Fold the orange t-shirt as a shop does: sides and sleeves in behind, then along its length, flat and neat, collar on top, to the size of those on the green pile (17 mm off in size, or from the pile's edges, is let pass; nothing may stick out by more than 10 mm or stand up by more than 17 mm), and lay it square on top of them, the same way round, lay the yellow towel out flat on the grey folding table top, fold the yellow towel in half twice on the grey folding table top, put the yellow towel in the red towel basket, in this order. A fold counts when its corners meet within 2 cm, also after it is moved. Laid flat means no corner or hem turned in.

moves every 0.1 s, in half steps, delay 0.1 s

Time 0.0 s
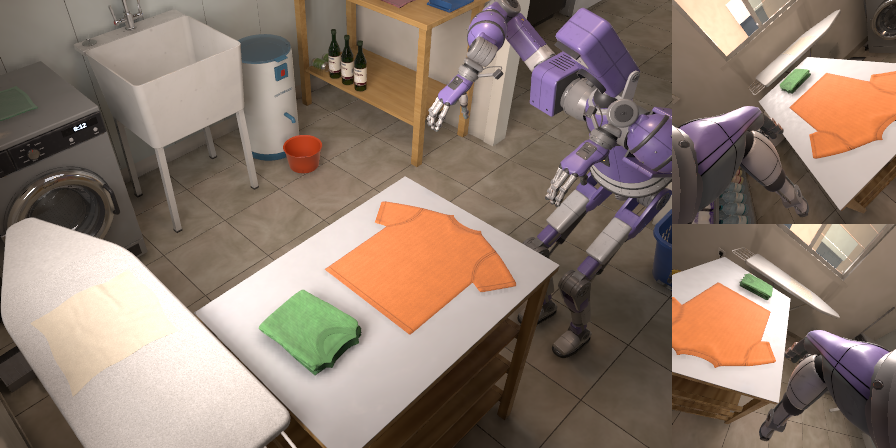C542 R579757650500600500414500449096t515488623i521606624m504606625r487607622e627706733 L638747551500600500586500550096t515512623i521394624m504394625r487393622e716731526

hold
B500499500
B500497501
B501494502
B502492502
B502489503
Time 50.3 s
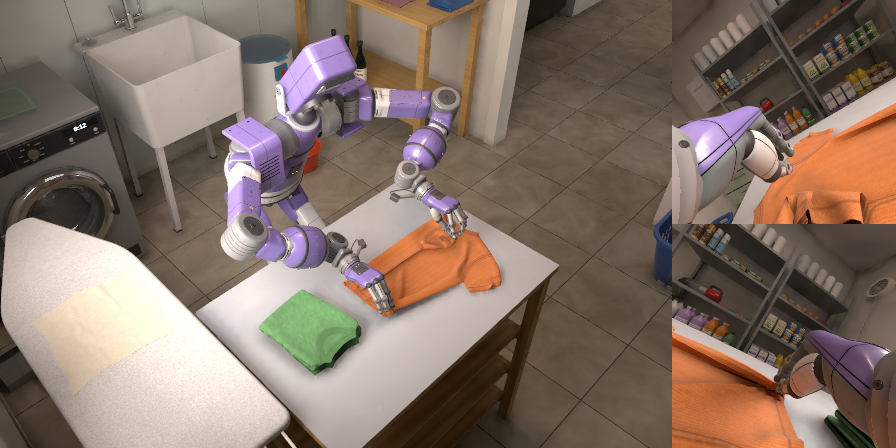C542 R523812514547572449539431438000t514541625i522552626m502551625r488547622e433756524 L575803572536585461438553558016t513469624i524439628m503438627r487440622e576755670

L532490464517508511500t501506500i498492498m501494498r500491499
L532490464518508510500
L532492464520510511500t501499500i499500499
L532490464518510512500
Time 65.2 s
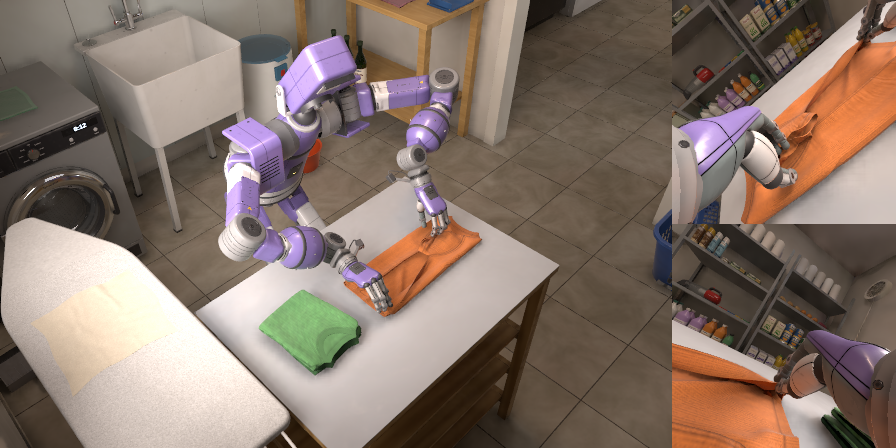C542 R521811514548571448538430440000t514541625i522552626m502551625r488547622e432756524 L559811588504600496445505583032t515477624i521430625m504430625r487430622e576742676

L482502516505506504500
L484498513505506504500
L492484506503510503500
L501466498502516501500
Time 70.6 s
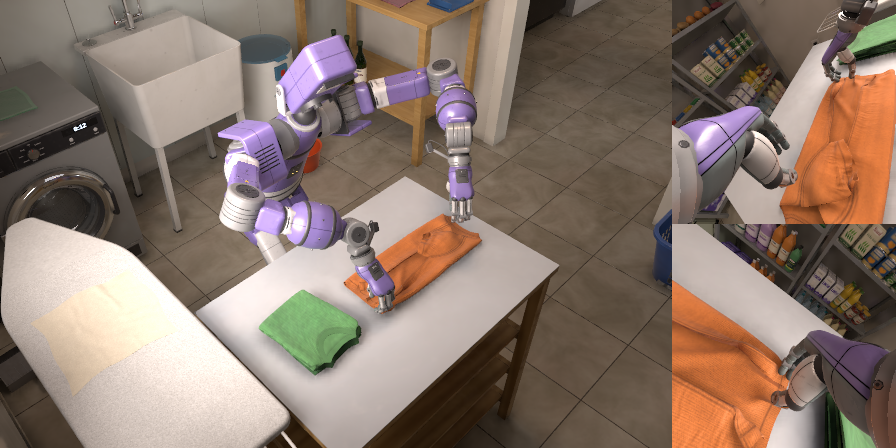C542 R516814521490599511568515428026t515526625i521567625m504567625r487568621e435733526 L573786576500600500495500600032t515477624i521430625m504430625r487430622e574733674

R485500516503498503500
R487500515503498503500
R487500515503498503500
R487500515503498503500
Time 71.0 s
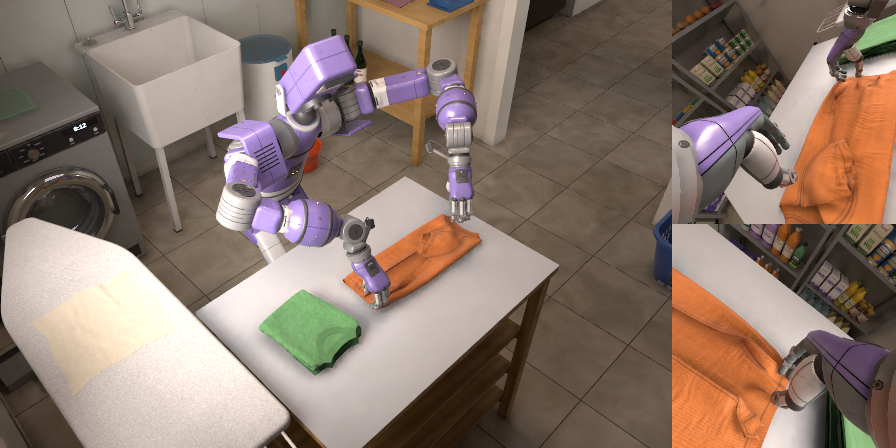C542 R513814525488598513569517429026t515526625i521567625m504567625r487568621e433732526 L573786576500600500495500600032t515477624i521430625m504430625r487430622e574733674

R486500514503498503500i500500501
R485500516503498503500
R486498517
R487484513498492496500e474500500
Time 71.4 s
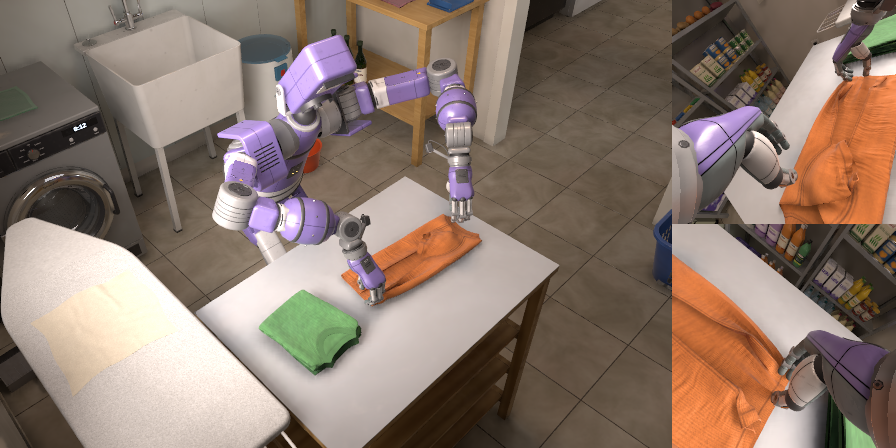C542 R510814529486598514569520431027t515526625i521568626m504567625r487568621e431732526 L573786576500600500495500600032t515477624i521430625m504430625r487430622e574733674

R486468511493484489500e458498501
R484458510490482487500i500500499
R485458509490482490500
R488464505494480492500
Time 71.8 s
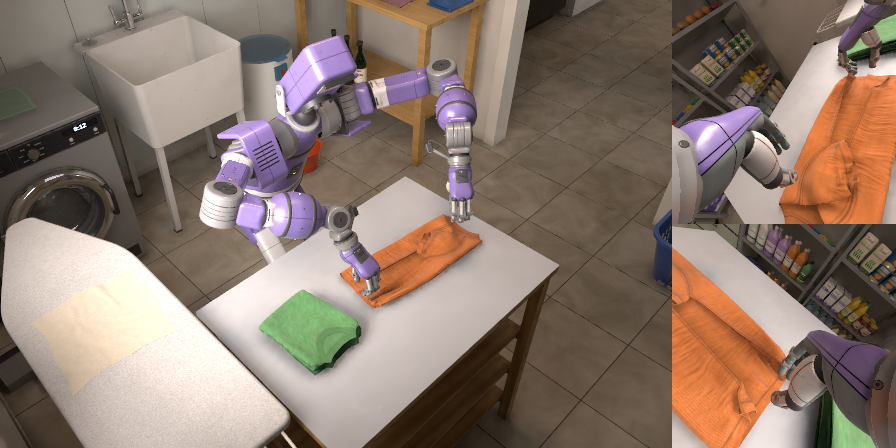C542 R507807531492599508578511438026t515526625i521567625m504567625r487568621e423731526 L573786576500600500495500600032t515477624i521430625m504430625r487430622e574733674

R487468503497478495500
R487468500497478495500
R489468501497476495500
R487468503498476496500
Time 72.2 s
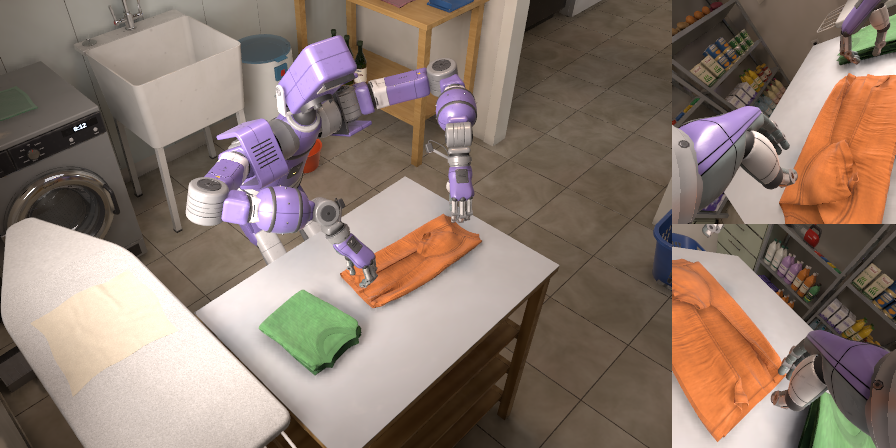C542 R504799531496600503587505451026t515526625i521567625m504567625r487568621e414729528 L573786576500600500495500600032t515477624i521430625m504430625r487430622e574733674

R487468503498478496500
R489470501497478495500
R490472500497478495500
R494482501
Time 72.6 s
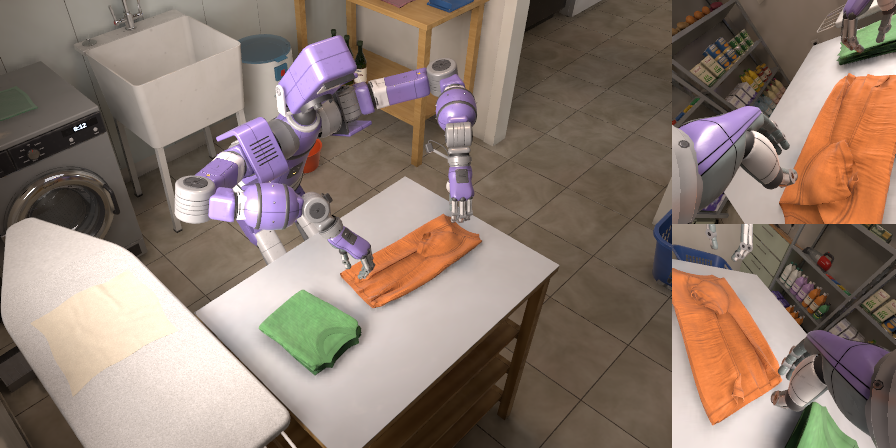C542 R502793532500600500595500467026t515526625i521567625m504567625r487568621e406729530 L573786576500600500495500600032t515477624i521430625m504430625r487430622e574733674

R497494500500496500500
hold
hold
R500500500
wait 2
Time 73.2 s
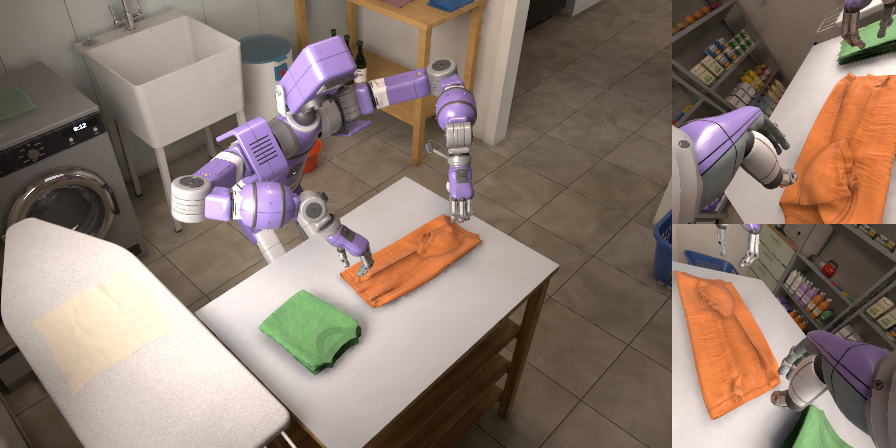C542 R501791532500600500596500471026t515526625i521567625m504567625r487568621e404729530 L573786576500600500495500600032t515477624i521430625m504430625r487430622e574733674

hold
R497500497
R494498492499502502500
R487498487e491494505
R483496483496504502500e485488509
R476494478496504502500e481490510
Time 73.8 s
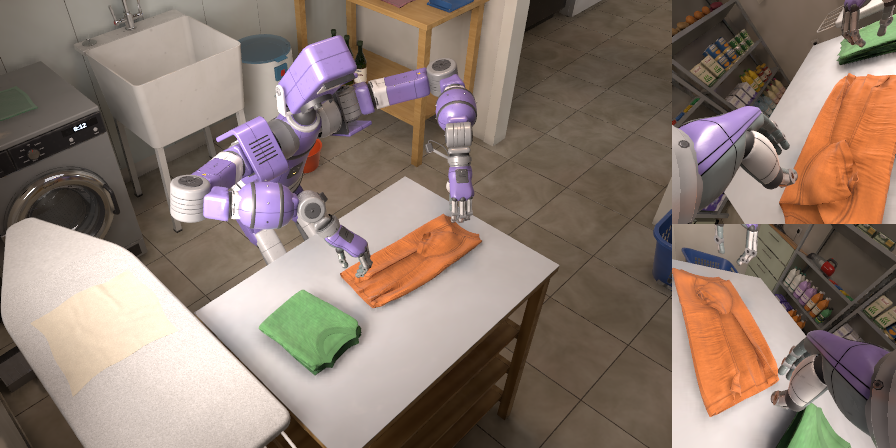C542 R500791530499600499595501470026t515526625i521567625m504567625r487568621e403729531 L573786576500600500495500600032t515477624i521430625m504430625r487430622e574733674

R470494473496506502500e474492513
R467494471495506503500e474494513
R463494470496506505500e469500513
R460494470497506503500e466500516
